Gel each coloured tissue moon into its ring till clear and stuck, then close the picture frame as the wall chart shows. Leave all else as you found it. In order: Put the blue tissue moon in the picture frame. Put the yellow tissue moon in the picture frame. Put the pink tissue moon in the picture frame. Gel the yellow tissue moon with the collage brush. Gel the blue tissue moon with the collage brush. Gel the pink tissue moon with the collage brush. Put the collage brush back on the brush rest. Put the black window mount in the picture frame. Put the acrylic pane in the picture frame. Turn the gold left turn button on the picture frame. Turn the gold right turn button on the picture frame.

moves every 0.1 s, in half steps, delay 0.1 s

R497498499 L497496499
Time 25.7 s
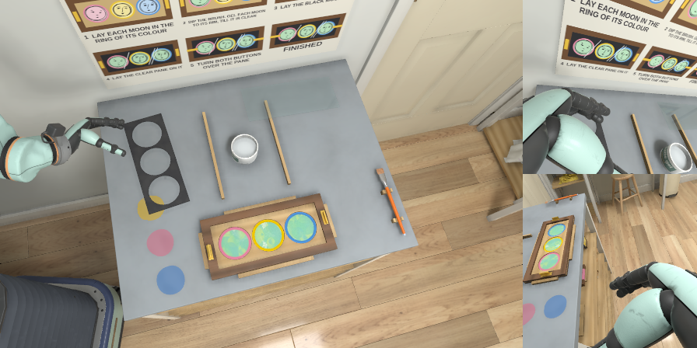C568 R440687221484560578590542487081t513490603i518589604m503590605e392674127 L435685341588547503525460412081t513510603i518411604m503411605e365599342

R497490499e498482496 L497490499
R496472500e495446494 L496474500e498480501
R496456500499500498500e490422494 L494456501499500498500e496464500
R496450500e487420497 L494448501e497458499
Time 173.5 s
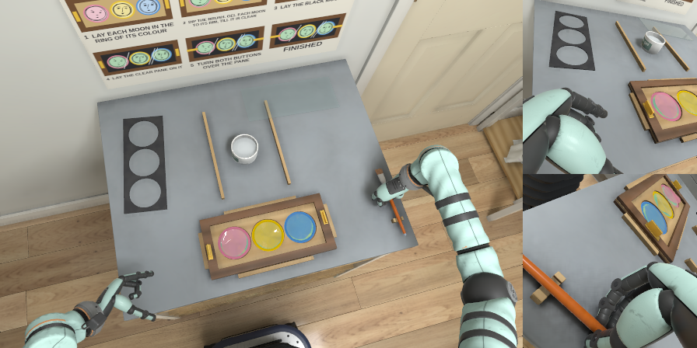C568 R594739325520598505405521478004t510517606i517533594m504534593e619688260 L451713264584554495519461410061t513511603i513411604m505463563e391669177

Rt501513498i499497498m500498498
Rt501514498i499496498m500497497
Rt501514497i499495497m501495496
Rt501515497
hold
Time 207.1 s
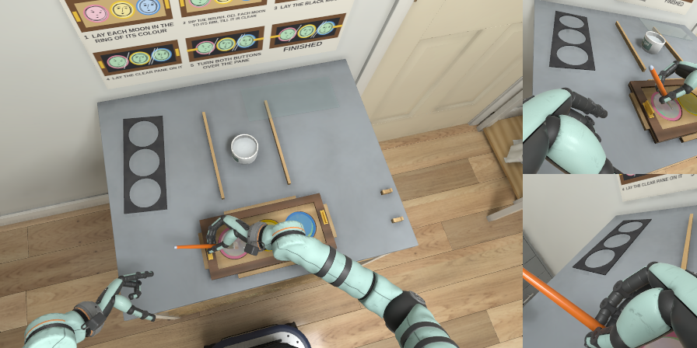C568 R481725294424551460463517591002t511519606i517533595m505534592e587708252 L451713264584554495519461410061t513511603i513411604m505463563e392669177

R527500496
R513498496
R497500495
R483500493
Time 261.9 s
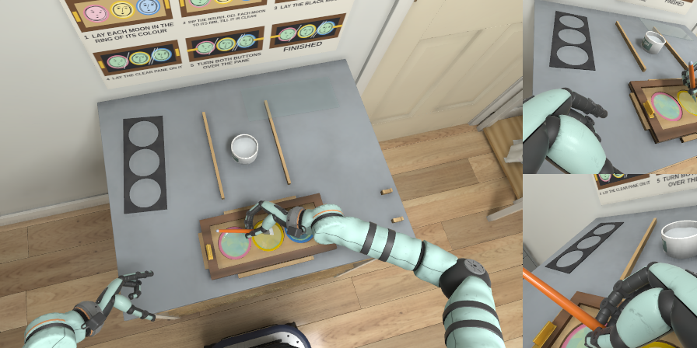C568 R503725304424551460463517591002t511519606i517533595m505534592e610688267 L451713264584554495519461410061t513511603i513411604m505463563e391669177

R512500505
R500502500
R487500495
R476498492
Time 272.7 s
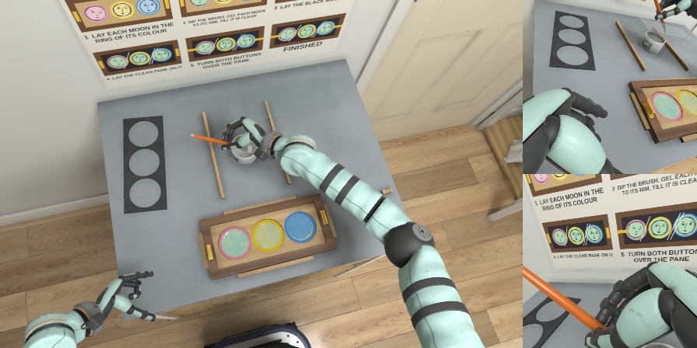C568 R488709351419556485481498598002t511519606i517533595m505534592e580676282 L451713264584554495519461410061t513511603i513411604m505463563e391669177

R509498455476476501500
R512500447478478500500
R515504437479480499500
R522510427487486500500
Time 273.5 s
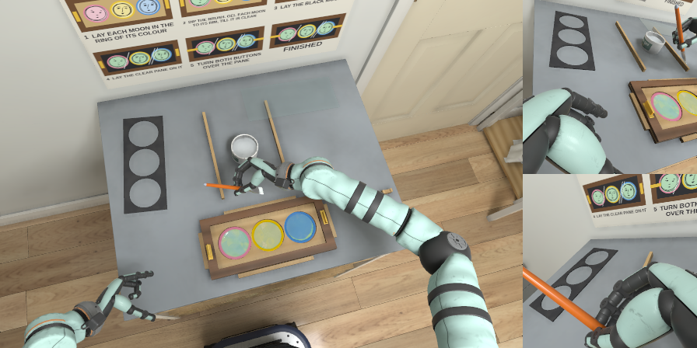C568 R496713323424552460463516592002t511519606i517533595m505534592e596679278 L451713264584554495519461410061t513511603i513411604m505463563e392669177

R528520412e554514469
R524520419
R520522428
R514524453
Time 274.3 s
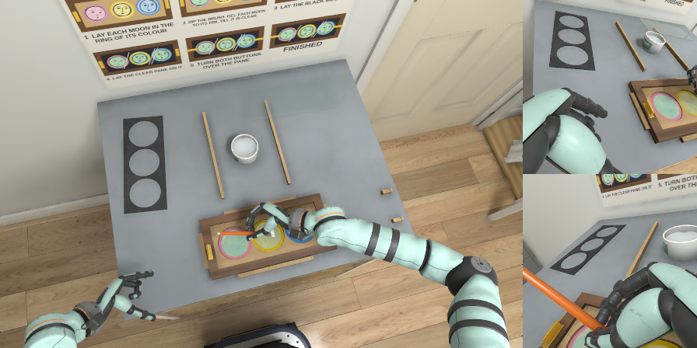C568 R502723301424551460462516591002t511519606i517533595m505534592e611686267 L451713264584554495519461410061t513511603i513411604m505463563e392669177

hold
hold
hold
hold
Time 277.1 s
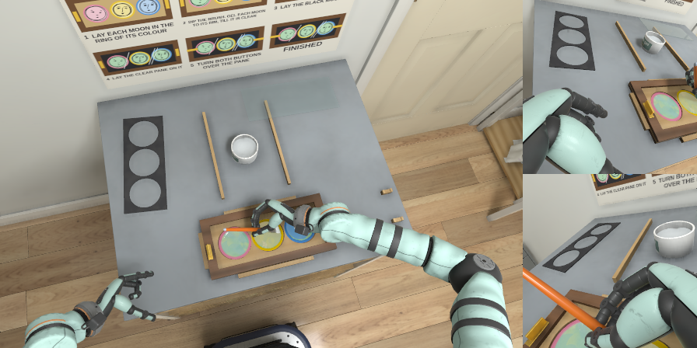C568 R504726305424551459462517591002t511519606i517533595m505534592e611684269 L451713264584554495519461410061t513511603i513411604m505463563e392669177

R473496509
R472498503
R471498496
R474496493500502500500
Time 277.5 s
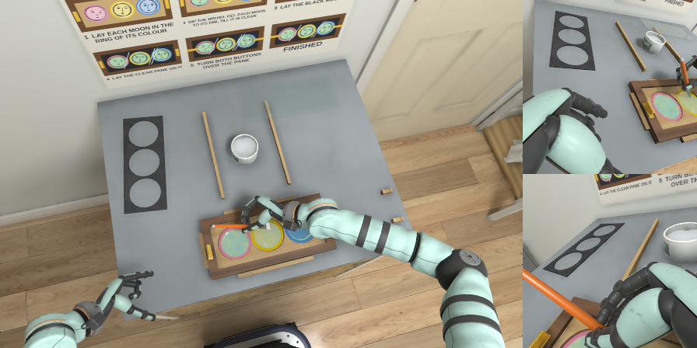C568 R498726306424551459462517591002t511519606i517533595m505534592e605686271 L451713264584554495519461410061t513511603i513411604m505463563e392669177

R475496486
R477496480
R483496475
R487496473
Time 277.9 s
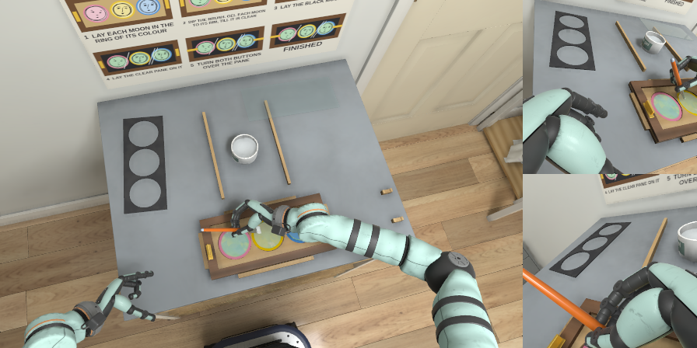C568 R493726303424551460463517591002t511519606i517533595m505534592e602688270 L451713264584554495519461410061t513511603i513411604m505463563e392669177

R493496477
R499494480
R501482488
R507474496
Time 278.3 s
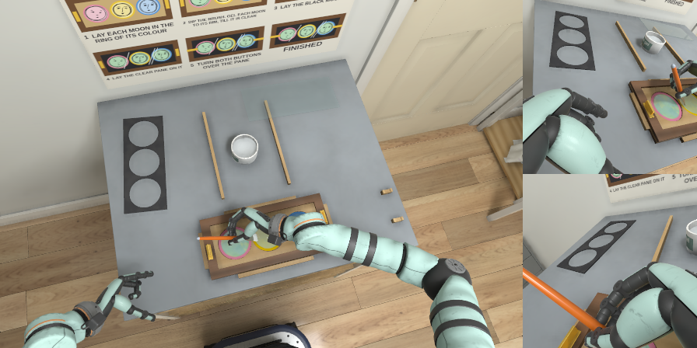C568 R491724299424551460463517591002t511519606i517533595m505534592e602692267 L451713264584554495519461410061t513511603i513411604m505463563e392669177

R526482503
R546494511
R555502513
R556506510
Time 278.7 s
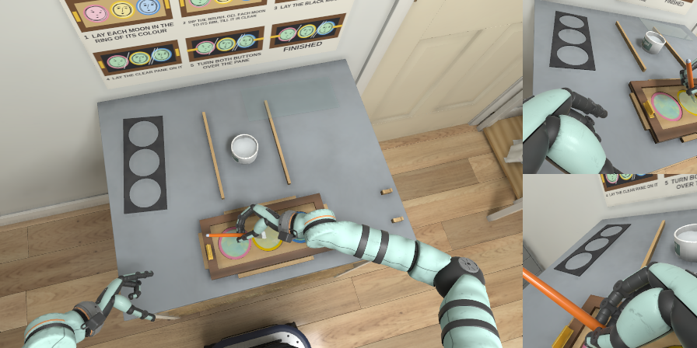C568 R498723300424551460463517591002t511519606i517533595m505534592e607689267 L451713264584554495519461410061t513511603i513411604m505463563e392669177

R544508507
R527510505
R515508499
R507504492
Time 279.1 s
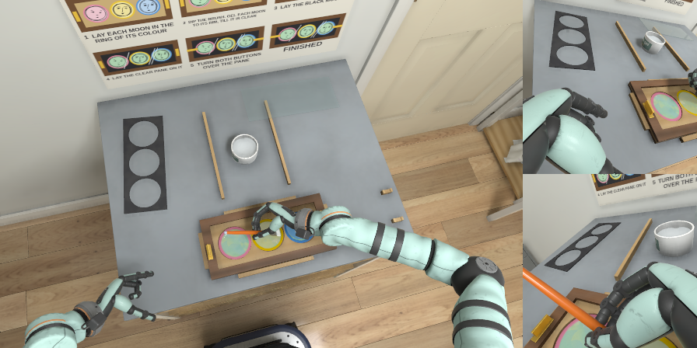C568 R507726302424551460463517591002t511519606i517533595m505534592e614684267 L451713264584554495519461410061t513511603i513411604m505463563e392669177

R500500482
R496498473
R488498472
R484498477
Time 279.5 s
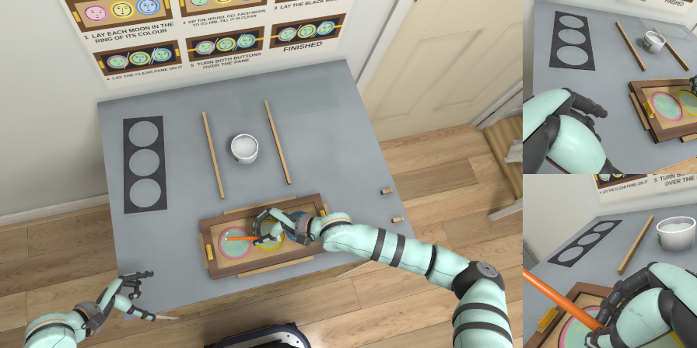C568 R505726297424551460463517591002t511519606i517533595m505534592e614688264 L451713264584554495519461410061t513511603i513411604m505463563e392669177

R479496481
R476498483
R474498488
R473496495
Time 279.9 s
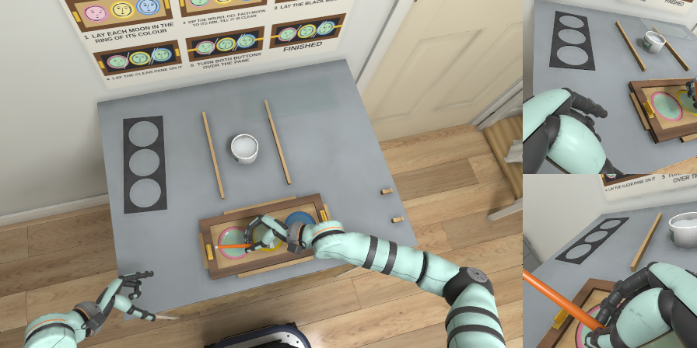C568 R500726294424551460463517591002t511519606i517533595m505534592e610692263 L451713264584554495519461410061t513511603i513411604m505463563e392669177

R473496500
R474496506
R477498512
R480498514
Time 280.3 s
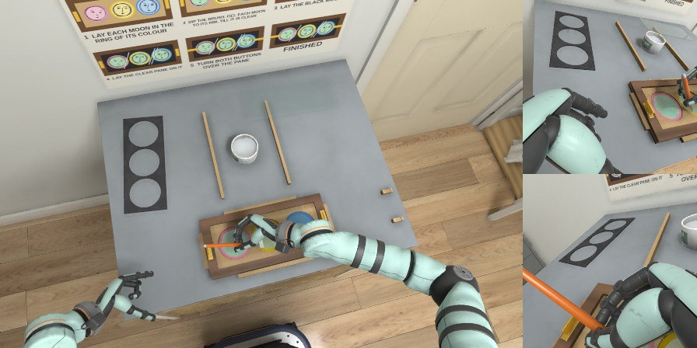C568 R494726296424551459462517591002t511519606i517533595m505534592e604693264 L451713264584554495519461410061t513511603i513411604m505463563e392669177

R487494513
R494490510
R498482505
R503474501
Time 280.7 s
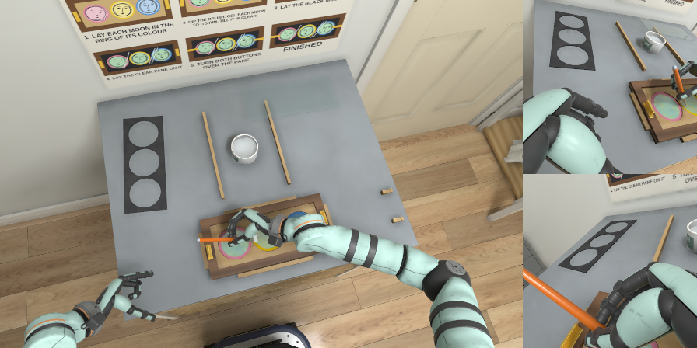C568 R491724298424551460463517591002t511519606i517533595m505534592e602692267 L451713264584554495519461410061t513511603i513411604m505463563e392669177

R504480498
hold
hold
hold
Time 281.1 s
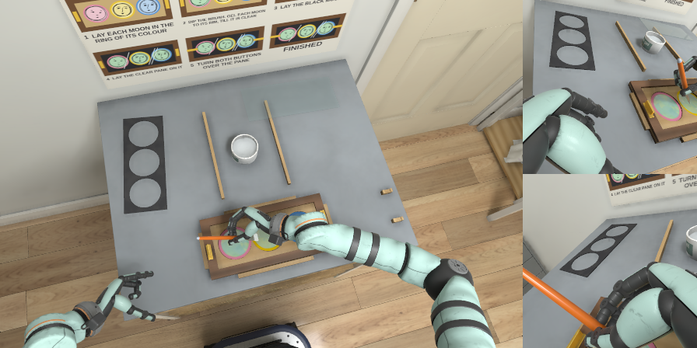C568 R492722298424551460463517591002t511519606i517533595m505534592e602692267 L451713264584554495519461410061t513511603i513411604m505463563e392669177

hold
hold
hold
hold
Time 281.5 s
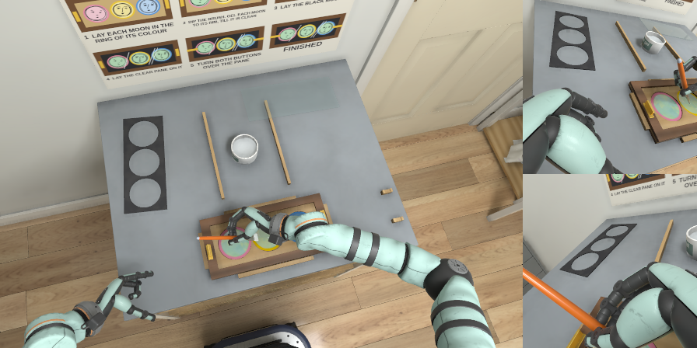C568 R492722298424551460463517591002t511519606i517533595m505534592e602692267 L451713264584554495519461410061t513511603i513411604m505463563e392669177

hold
hold
hold
hold
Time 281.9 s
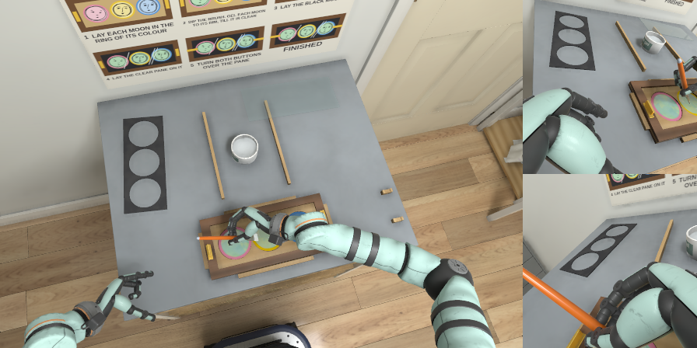C568 R492722298424551460463517591002t511519606i517533595m505534592e602692267 L451713264584554495519461410061t513511603i513411604m505463563e392669177

hold
hold
hold
hold
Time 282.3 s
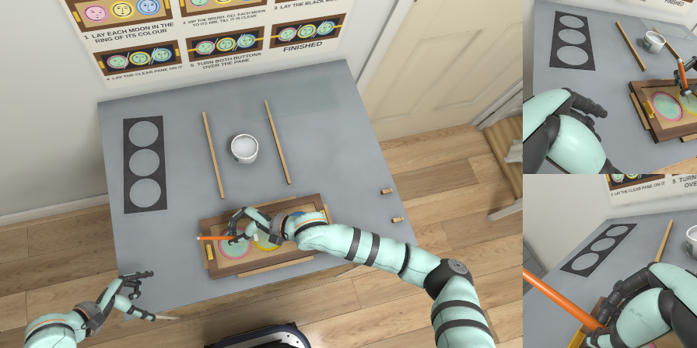C568 R492722298424551460463517591002t511519606i517533595m505534592e602692267 L451713264584554495519461410061t513511603i513411604m505463563e392669177

hold
hold
R502480508
R499462521
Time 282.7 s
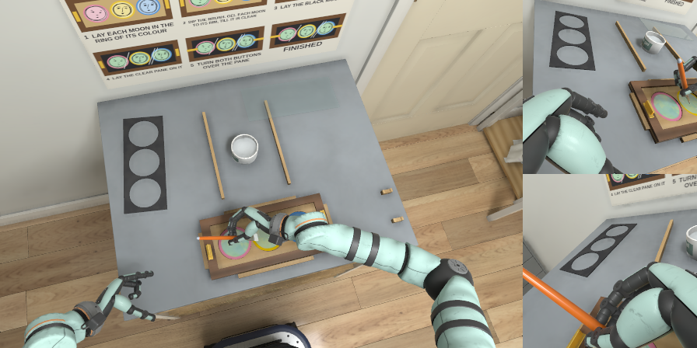C568 R492721299424551460463517591002t511519606i517533595m505534592e603691268 L451713264584554495519461410061t513511603i513411604m505463563e392669177

R498450537502502499500
R497444553504504500500
R496460573512510501500
R494478592517516503500
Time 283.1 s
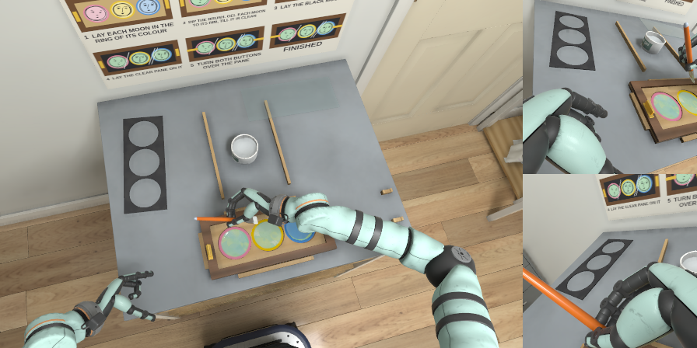C568 R491712309423552463465514593002t511519606i517533595m505534592e601685273 L451713264584554495519461410061t513511603i513411604m505463563e392669177

R495488598519520502500
R495492598521520501500
R494492601521520501500e453492517
R494492599521522501500e445490516
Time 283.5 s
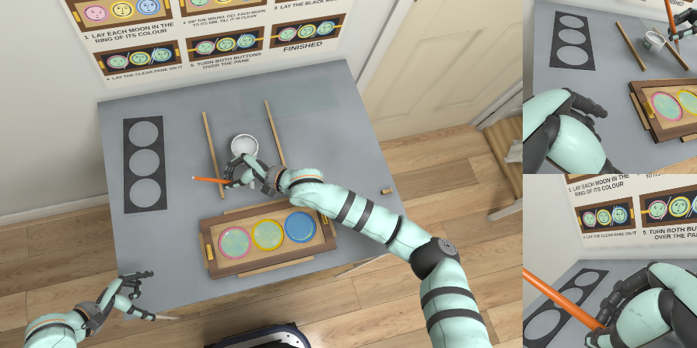C568 R489709335418556483479499598002t511519606i517533595m505534592e591682277 L451713264584554495519461410061t513511603i513411604m505463563e392669177

R493492597521522501500e439492512
R494494592521520501500
R496508573516516501500
R496524551512512501500
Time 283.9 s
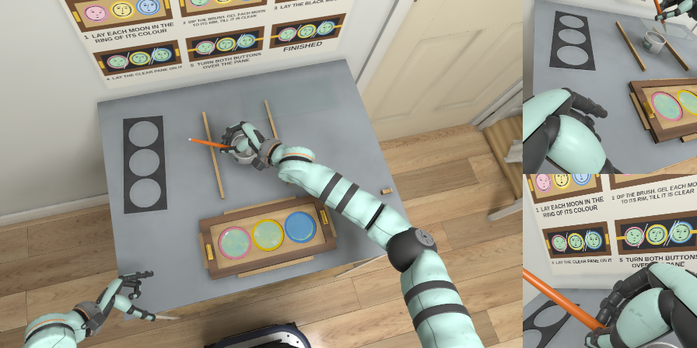C568 R487710355417556502492486599002t511519606i517533595m505534592e578679281 L451714264584554495519461410061t513511603i513411604m505463563e391669177

R500538527
R502546508
R503542501
R504530500502502499500
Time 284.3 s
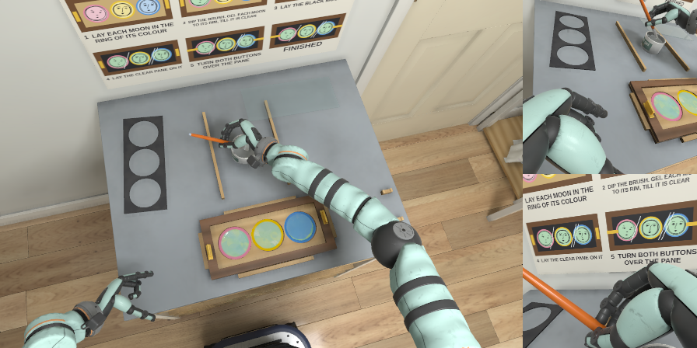C568 R486718359417555505495483598002t511519606i517533595m505534592e572676282 L451713264584554495519461410061t513511603i513411604m505463563e391669177

R504514500
hold
hold
hold
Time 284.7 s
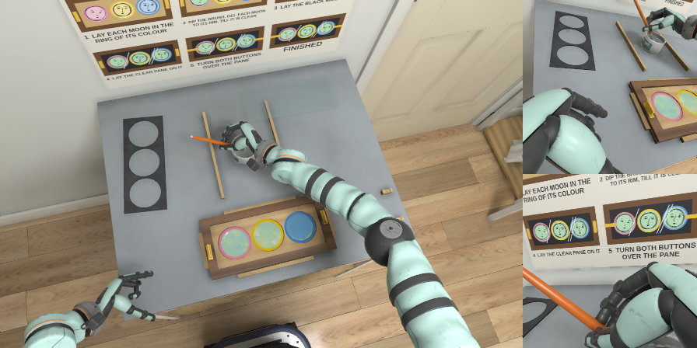C568 R487721360417555506496482598002t511519606i517533595m505534592e568673283 L451713264584554495519461410061t513511603i513411604m505463563e391669177

hold
hold
hold
hold
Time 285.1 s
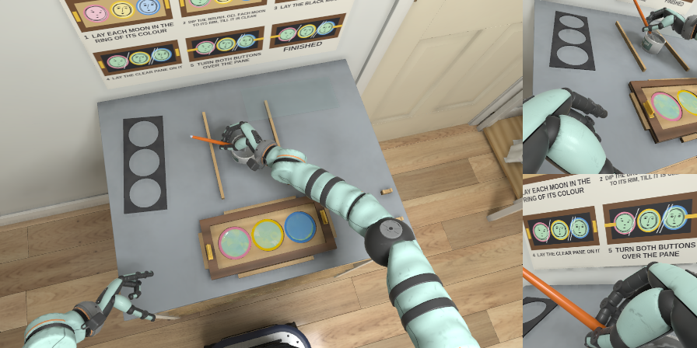C568 R487722360417556506496482598002t511519606i517533595m505534592e568673283 L451713264584554495519461410061t513511603i513411604m505463563e391669177

hold
hold
hold
hold
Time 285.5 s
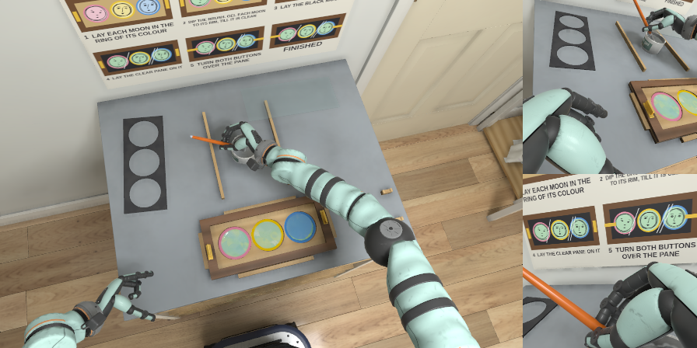C568 R487722360417556506496482598002t511519606i517533595m505534592e568673283 L451713264584554495519461410061t513511603i513411604m505463563e391669177

hold
hold
hold
hold
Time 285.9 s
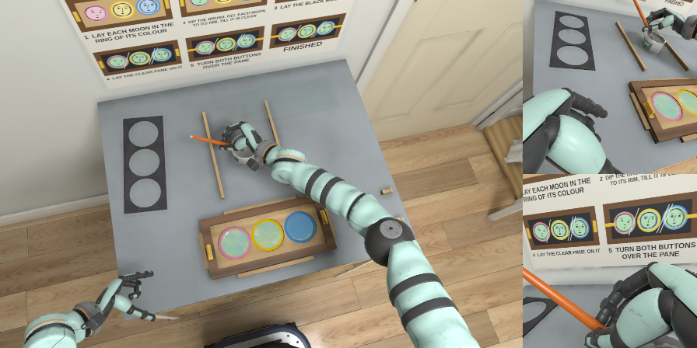C568 R487722360417556506496482598002t511519606i517533595m505534592e568673283 L451713264584554495519461410061t513511603i513411604m505463563e391669177

hold
hold
hold
hold
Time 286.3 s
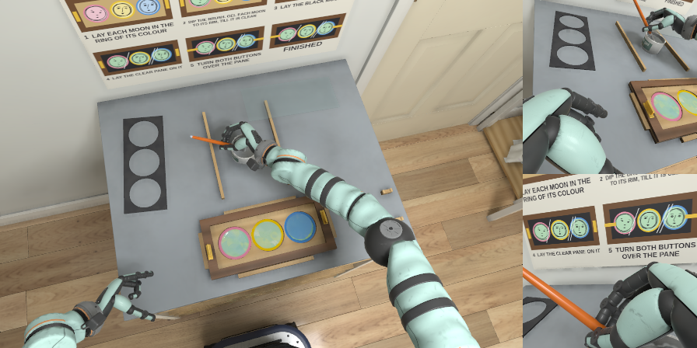C568 R487722360417556506496482598002t511519606i517533595m505534592e568673283 L451713264584554495519461410061t513511603i513411604m505463563e391669177

hold
hold
hold
R500480491
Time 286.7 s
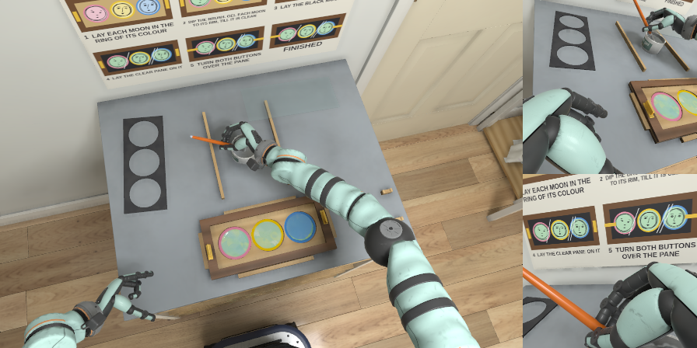C568 R487722360417556506496482598002t511519606i517533595m505534592e568673283 L451713264584554495519461410061t513511603i513411604m505463563e391669177

R500458491498500501500e527542482
R508440494498498501500e530538483
R510438488496496500500e530512496
R508456476488488499500e533480513
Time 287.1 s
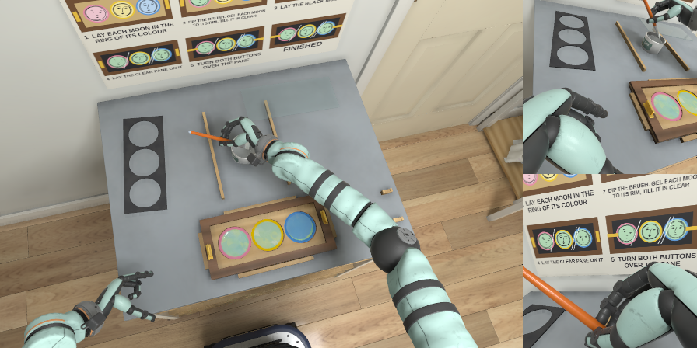C568 R487711358417556504494485599002t511519606i517533595m505534592e574679280 L451713264584554495519461410061t513511603i513411604m505463563e392669177

R508480462480480501500e531468518
R510492457475476499500e523480511
R508496454473474500500e515496504
R509496451473474500500
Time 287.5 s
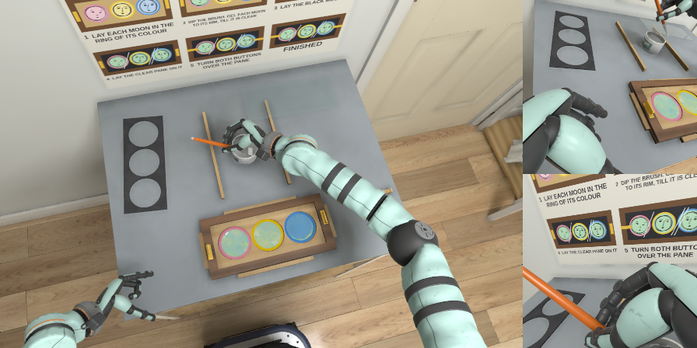C568 R488710349419555480478502597002t511519606i517533595m505534592e581675283 L451714264584554495519461410061t513511603i513411604m505463563e392669177

R512498447476474501500
R517504431482480500500
R523512417487486500500
R530518412
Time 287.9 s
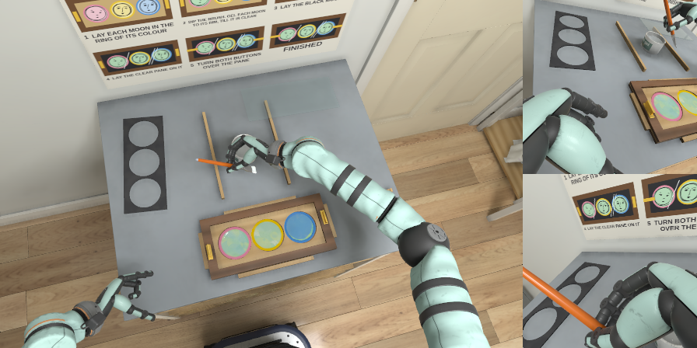C568 R492711334424552461464515592002t511519606i517533595m505534592e589677281 L451714264584554495519461410061t513511603i513411604m505463563e391669177

R532520406
R531522404
R529522405
R527522411
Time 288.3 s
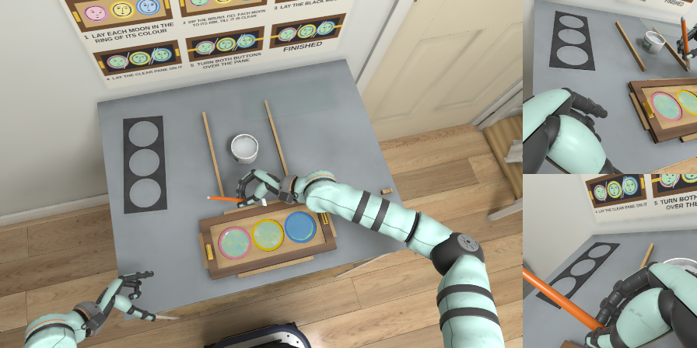C568 R498716314424552461463516592002t511519606i517533595m505534592e605678276 L451713264584554495519461410061t513511603i513411604m505463563e391669177

R525522420
R516524447
R506526472
R503516487
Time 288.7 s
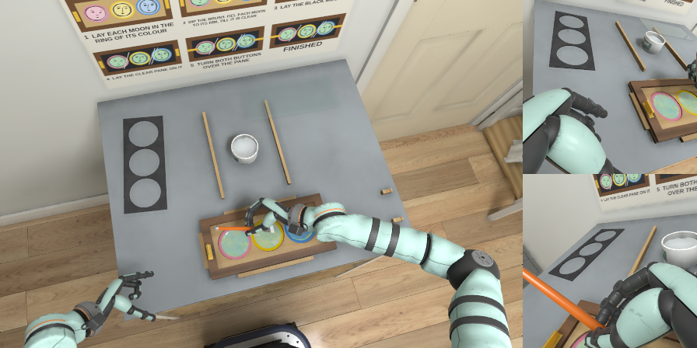C568 R502721303424551460463516592002t511519606i517533595m505534592e611683270 L451713264584554495519461410061t513511603i513411604m505463563e391669177

R502504495497498499500
hold
hold
R502496499
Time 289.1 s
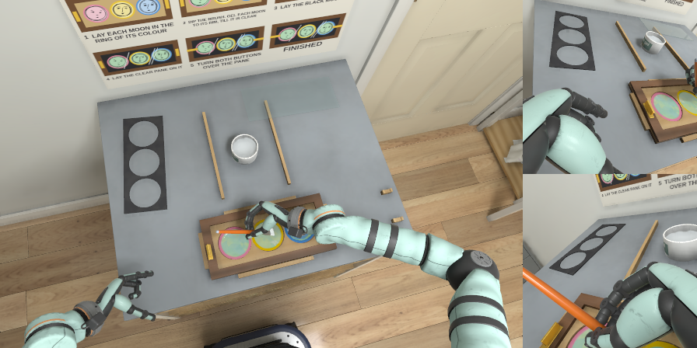C568 R502723302424551459462517591002t511519606i517533595m505534592e611683270 L451713264584554495519461410061t513511603i513411604m505463563e391669177

hold
hold
hold
hold
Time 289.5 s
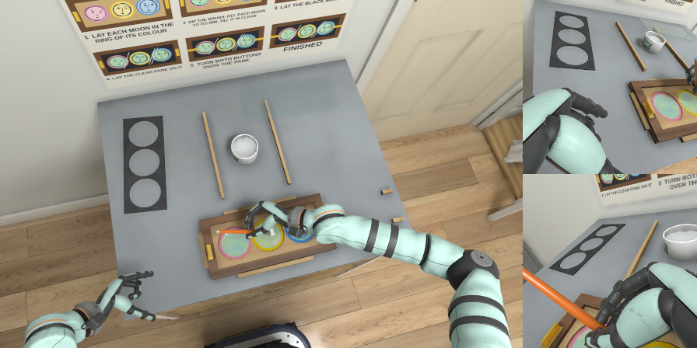C568 R502723302424551459462518591002t511519606i517533595m505534592e611683270 L451713264584554495519461410061t513511603i513411604m505463563e391669177

hold
hold
hold
hold
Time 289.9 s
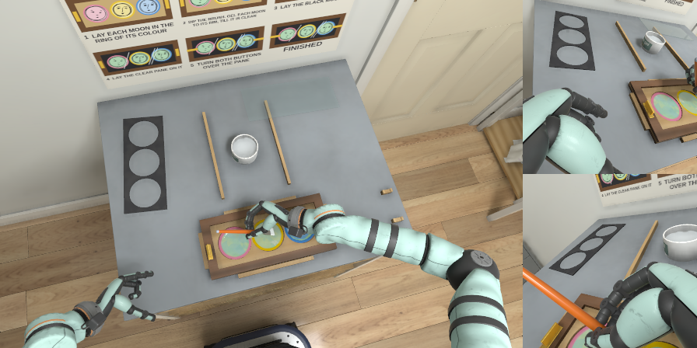C568 R502722302424551459462517591002t511519606i517533595m505534592e611683270 L451713264584554495519461410061t513511603i513411604m505463563e391669177

hold
hold
hold
hold
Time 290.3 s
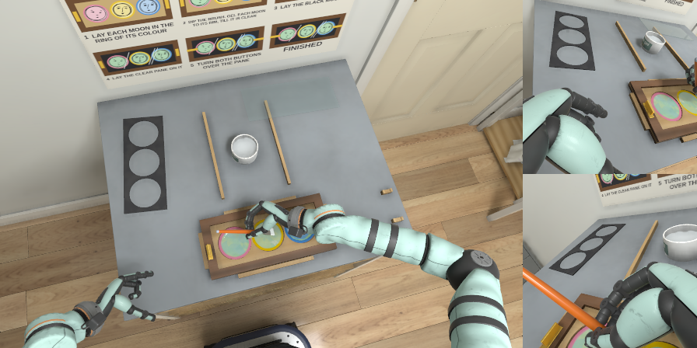C568 R502723302424551459462518591002t511519606i517533595m505534592e611683270 L451713264584554495519461410061t513511603i513411604m505463563e391669177

hold
hold
hold
hold
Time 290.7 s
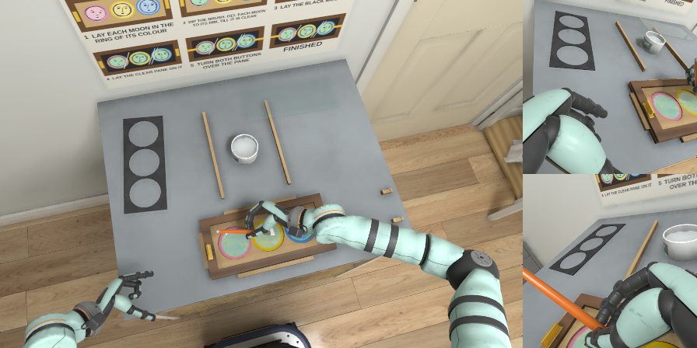C568 R502723302424551459462518591002t511519606i517533595m505534592e611683270 L451713264584554495519461410061t513511603i513411604m505463563e391669177

hold
hold
hold
R507508505503500501500
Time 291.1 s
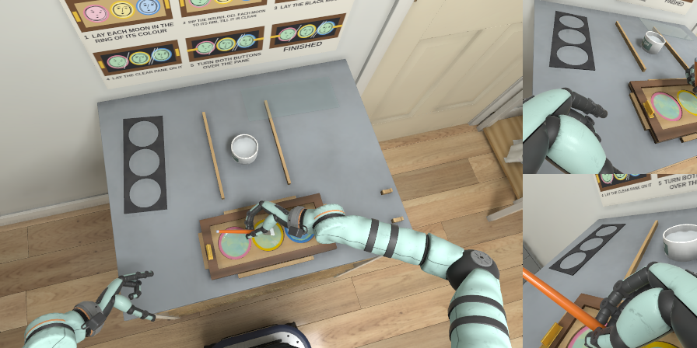C568 R502723302424551459462518591002t511519606i517533595m505534592e611683270 L451713264584554495519461410061t513511603i513411604m505463563e391669177

R513516513
R515514513
R514508506
R517502494
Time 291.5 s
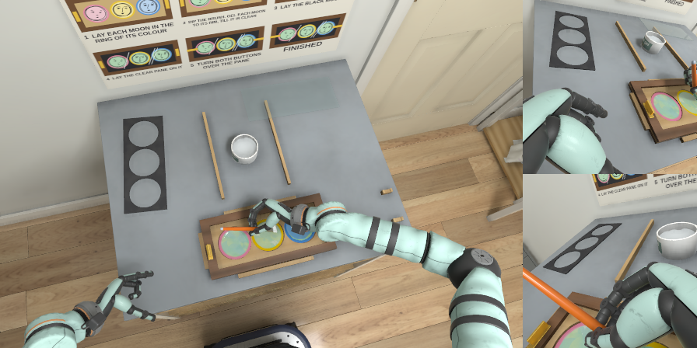C568 R505726305424551459462516591002t511519606i517533595m505534592e611682270 L451713264584554495519461410061t513511603i513411604m505463563e391669177

R518498482
R511496472
R501498470
R491498473
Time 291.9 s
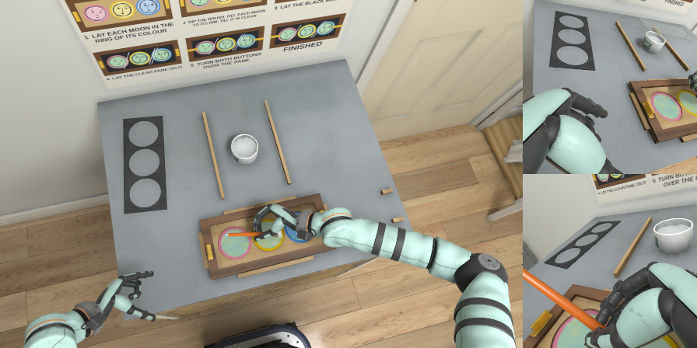C568 R507726300424551460462516591002t511519606i517533595m505534592e614684267 L451713264584554495519461410061t513511603i513411604m505463563e391669177

R487498473
R481496476
R477496480
R475498486
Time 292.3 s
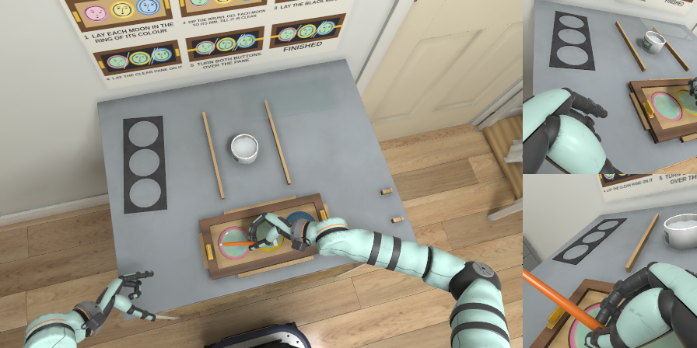C568 R502726295424551459462516591002t511519606i517533595m505534592e612689264 L451713264584554495519461410061t513511603i513411604m505463563e391669177

R473498491
R472496498
R472496503
R473496509
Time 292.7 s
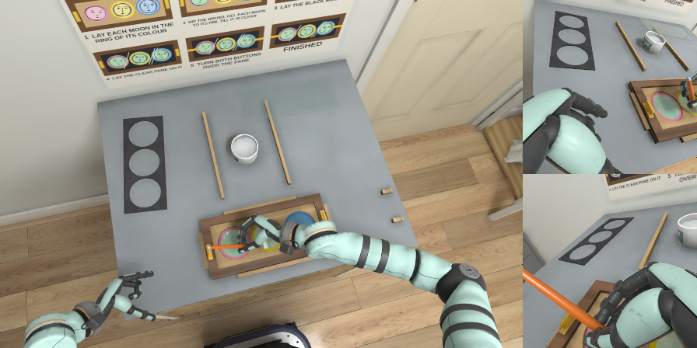C568 R496726295424551459462516591002t511519606i517533595m505534592e607692265 L451713264584554495519461410061t513511603i513411604m505463563e391669177

R476496514
R482496513
R489492510
R498482505
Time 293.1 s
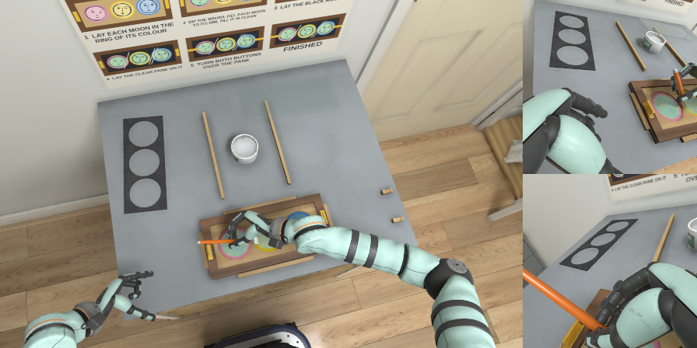C568 R491726298424551459462517591002t511519606i517533595m505534592e602691267 L451714264584554495519461410061t513511603i513411604m505463563e391669177

R502474499
R504480498
hold
hold
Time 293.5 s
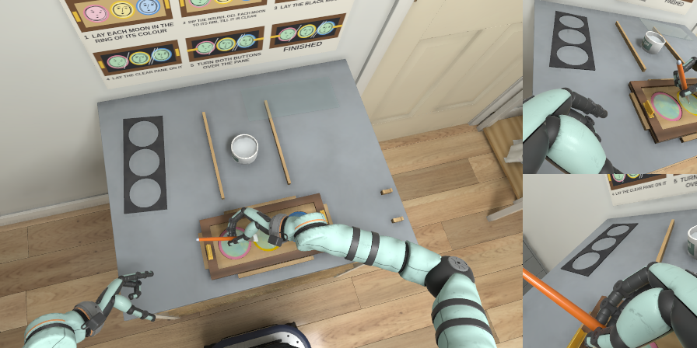C568 R491722298424551459462516591002t511519606i517533595m505534592e603690268 L451713264584554495519461410061t513511603i513411604m505463563e391669177

hold
hold
hold
hold
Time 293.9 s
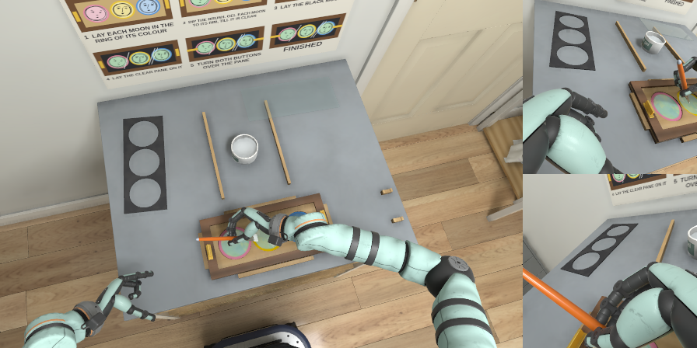C568 R491722298424551459462516591002t511519606i517533595m505534592e603690268 L451713264584554495519461410061t513511603i513411604m505463563e391669177

hold
hold
hold
hold
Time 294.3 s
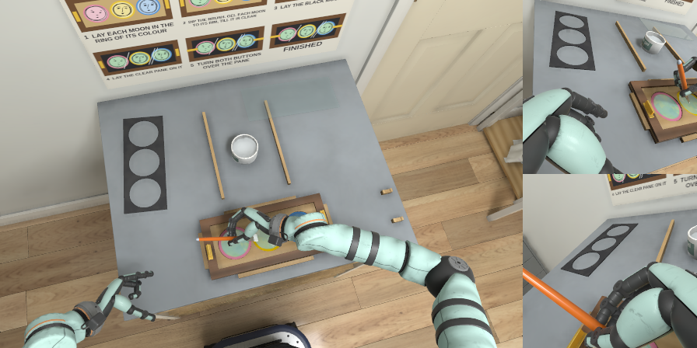C568 R491722298424551459462516591002t511519606i517533595m505534592e603690268 L451713264584554495519461410061t513511603i513411604m505463563e391669177

hold
hold
hold
hold
